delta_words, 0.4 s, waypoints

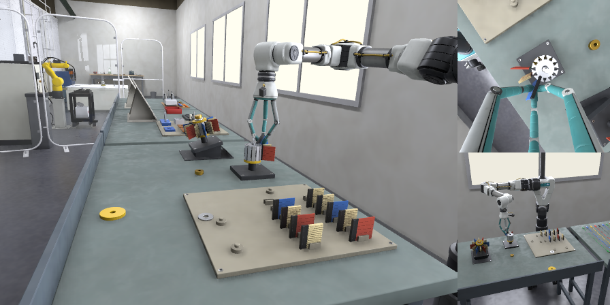R 125 232 1054, -1 100 -5, -73 3 68, 0, tips 0 -6 198, 3 4 199, -5 4 198. Base. Camera 1179, 1 25 97, 100 -4 0

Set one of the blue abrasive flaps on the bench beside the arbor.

R down 4 tipaway 0 open 14t500515495i483488491m517488491 B500500500
